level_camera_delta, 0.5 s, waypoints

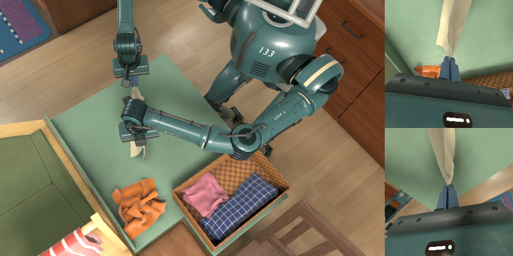R -152 1094 672, 1 100 0, -98 1 -17, 2. L -114 1096 453, 1 100 1, 98 -1 18, 2. Base. Camera 1212, 4 91 42, 100 -4 0

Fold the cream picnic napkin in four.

R455493467499472501498 L507492483499472499498
